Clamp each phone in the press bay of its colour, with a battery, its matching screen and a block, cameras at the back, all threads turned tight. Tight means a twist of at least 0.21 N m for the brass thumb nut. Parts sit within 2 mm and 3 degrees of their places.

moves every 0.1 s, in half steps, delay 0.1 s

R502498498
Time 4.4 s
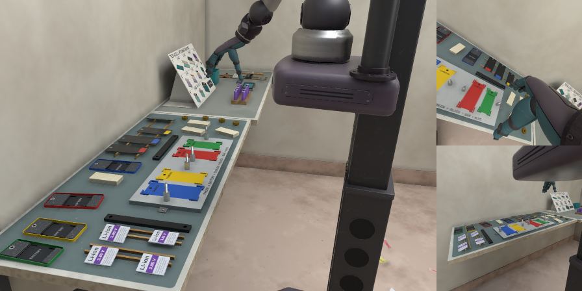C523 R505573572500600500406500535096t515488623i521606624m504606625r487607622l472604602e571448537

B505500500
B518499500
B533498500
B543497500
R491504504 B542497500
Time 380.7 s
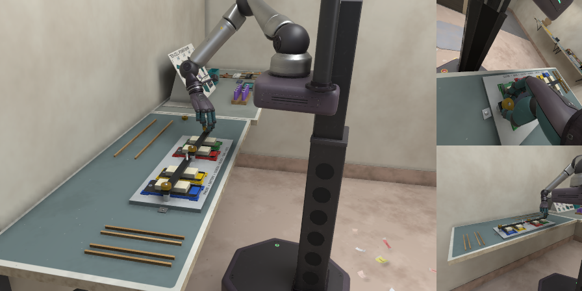C523 R490630596501600500550500413020t514529624i524563625m505565625r490543556l478542551e530517644

Rt504526491i497488496m500487495
R504498499t501509498i499496499m500495499
Rt500499500i500501500m500501500
Rt500497500i501503500m500503500
Rt500496500i500505500m500505500
Rt501491499i500510500m501510499r500500503l501498502
Ri500508500m501507499r500499504l501498503
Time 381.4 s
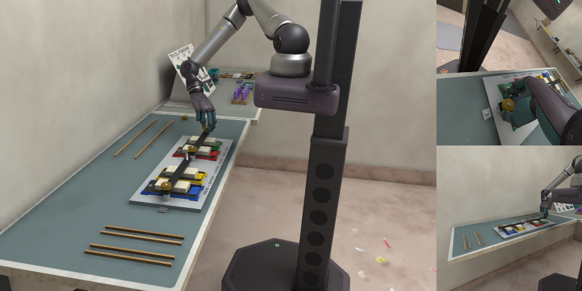C523 R490630596501600500550500413029t514524624i524568625m505569626r490543556l478542551e530517644

Rt501496500i500505500r500498507l500498506
R500498500500494500500r500499504l500499505
R500498500500464500500i499500500m500499500r500500504
R500498500500428500500t500501500r500500502l501500502
R500500498500400500500r500500502l501500502
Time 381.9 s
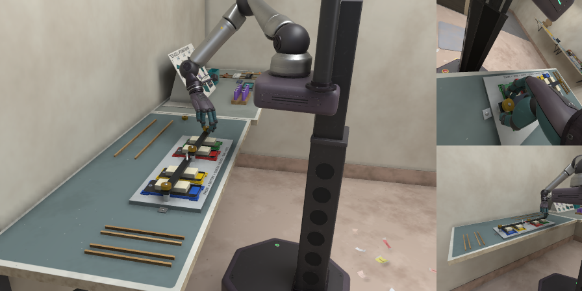C523 R490630596500600500557500418041t515518624i524574625m506575625r490541563l478539558e527517643

R500500500500386500500r500500502
R500500500500382500500
R500498500500380500500r500499501
R500498500502380498500e431494453
R500498500502380498500
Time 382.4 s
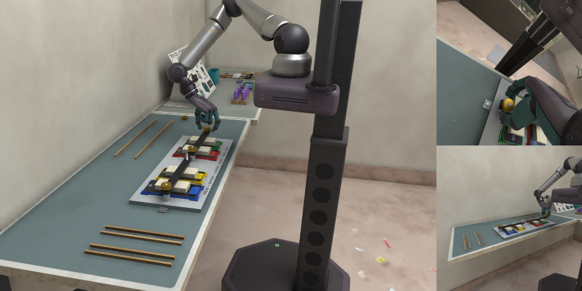C523 R490630596500600500598500481040t515519624i523574625m506574625r490540566l479539560e512517634

R500498500502382500500
R500498500500382500500
R500498498500382500500
R500498498500380500500
R500498498500380500500e476474462
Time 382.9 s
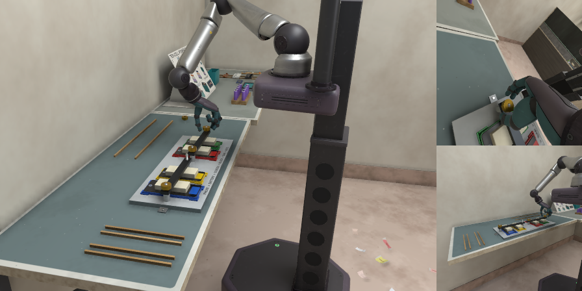C523 R489630596500600500582500558040t515519624i523574625m506574625r490540566l479539560e503513625

R500498498502380500500
R502498498500380500500
R500498498500382500500
R502498498500382500500e503470483
R502498498500382500500
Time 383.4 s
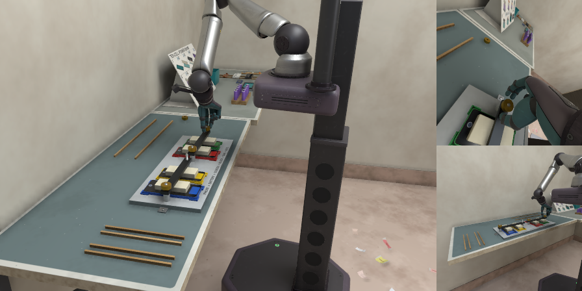C523 R489630596500600500514500599040t515519624i523574625m506574625r490540566l479539560e501507619

R503498495500380500500
R503498495500380500500e529472511
R503498495500380500500
R503498495500380500500
R503498495498380500500
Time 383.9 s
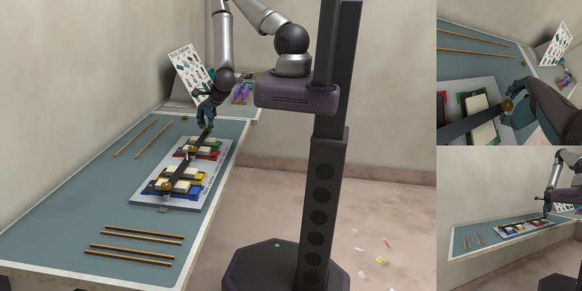C523 R489630596501600501444500583040t515519624i523574625m506574625r490540566l479539560e504503620

R503498495498380500500e582468543
R504498497498380502500
R506498501498386502500
R507500503500416500500
R507500505
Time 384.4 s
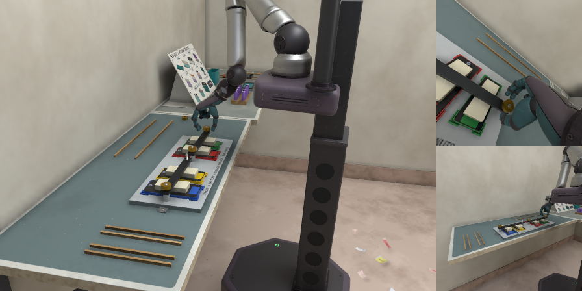C523 R489629595500600500400500510040t515519624i523574625m506574625r490540566l479539560e522496628

R505500503500480500500
hold
hold
hold
R489500484
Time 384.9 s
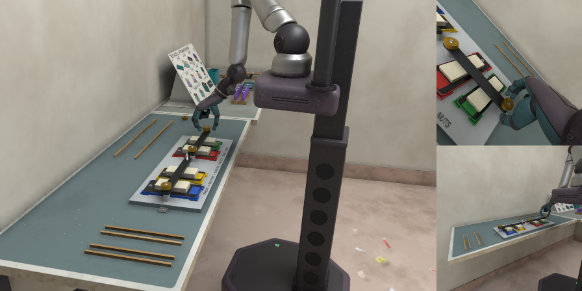C523 R489630596501600500400501496040t515519624i523574625m506574625r490540566l479539560e524495629

R474500471
R455500470
R441498481
R440498504
R446496527t499504500
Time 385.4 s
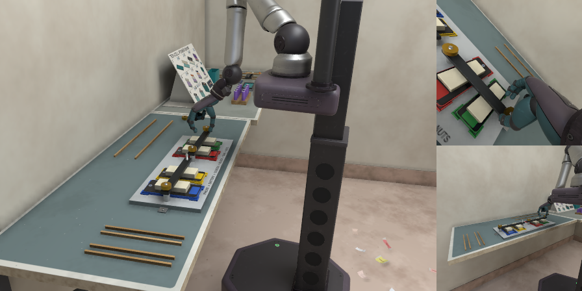C523 R483630592501600500400501496045t517514625i523574625m506574625r490540566l479539560e517495625

R471498547t496507499
R499498555t492507499
R532498549t489503500
R555500530t489496501
R561500500t493492501
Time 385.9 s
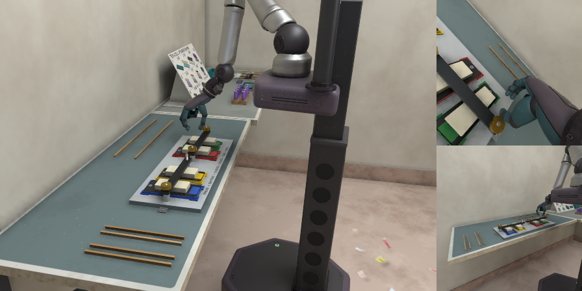C523 R479629599501600500400501496031t515529623i523574625m506574625r490540566l479539560e523494628

R554500473500498500500t497490501
R528500456t501491501
R502500449t503494501
R483500446t504497500e450508473
R469500449t506501500e449506470
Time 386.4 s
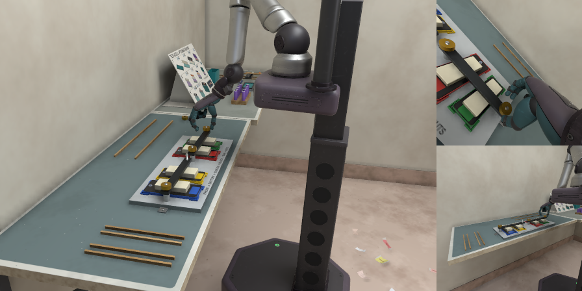C523 R486630594501600500400501495045t510514625i523574625m506574625r490540566l479539560e520495627

R448500474t505504500
R432500508t503504500
R444498554t501503500
R475496587t500502500
R530496588
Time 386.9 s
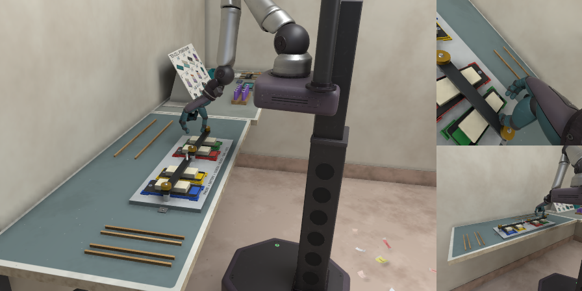C523 R476630593501600500400501495041t515518624i523574625m506574625r490540566l479539560e518495625

R574498563
R587500505
R575500458
R547500450
R523500465
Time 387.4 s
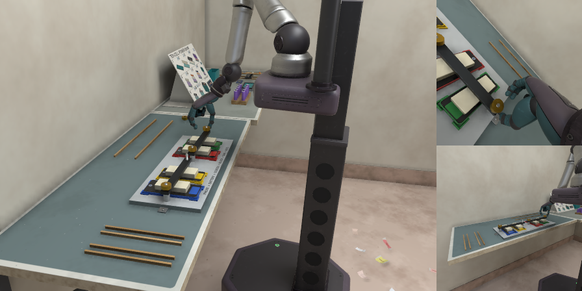C523 R487630599500600500400500495040t515519624i523574625m506574625r490540566l479539560e526495631

hold
R505498495
hold
hold
hold
hold
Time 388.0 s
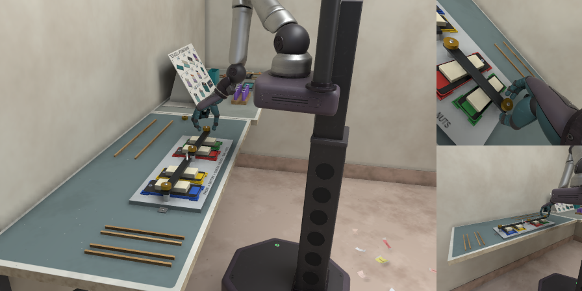C523 R489629596501600500400501495040t515519624i523574625m506574625r490540566l479539560e525495630

Rt500505500i500496500m500496500
hold
Rt500505500i500496500m500496500
Rt500504500i500496500m500496500
Rt499504500i500496500m500496500
Rt499504500i500496500m500496500
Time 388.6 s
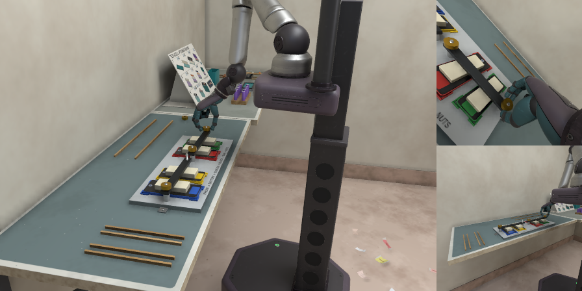C523 R489629596501600500400501495027t515525625i523568625m506567625r490540566l479539560e525495630

Rt499500500i500496500m500496500
Ri500496500m500496500
Rt500502499i500501500m500501500
Rt501516496i499495498m500495498r500500499l500500499
Rt503528490i499489496m500489495r500500497l500500497
Rt503531488i498486495m499486494l501500497
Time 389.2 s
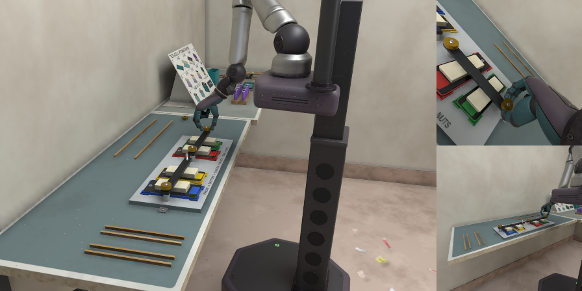C523 R489630596501600500400501495021t516528624i524564625m506565625r490540565l479539558e525496630

R500500500500508500500t502524492i498489497m499489496r500500497e496504501
R500498500500524500500t501525491i498488496m500488495r500500497l501501497e482506493
R500498500500540500500t502528490i498487496m500487495
R500498500502550500500t503532487i498485495m500485493r500500497l500500498
R500500500502552500500t503529489i498488496m499487494r500500497l500500498
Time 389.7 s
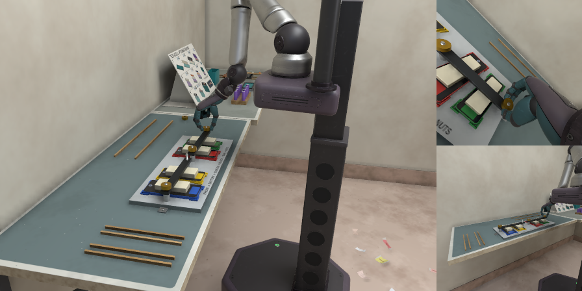C523 R489630595501600500401501512020t515529624i523563625m506565625r490540560l479540554e522497629

R500498502502554502500t504532487i498486495m499485493l500500498
R500498502502554502500t504533486r500501498l500501498
R500498502502554500500e462518485
R500498502500554500500r500501499l500501499
R500498502500554500500r499501499l500501499
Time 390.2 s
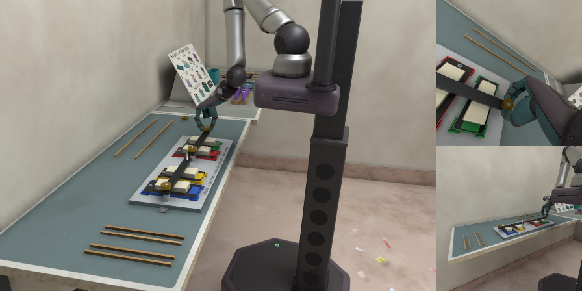C523 R489630595501600500411501546020t515529624i523563625m506564625r490541557l479541552e514500626

R500498502500556500500
R500498502502556500500
R500498502502556500500r500502499
R501498504502554502500
R501498504500554502500
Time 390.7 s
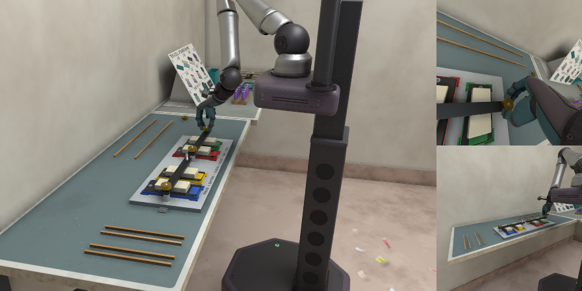C523 R489630595501600500434500575020t515529624i523563625m506564625r490543556l478541551e507503622

R503498504500554502500e480518492
R501498504500556500500
R501498504502556500500
R503498504502556500500
R503498504502554500500e487516498
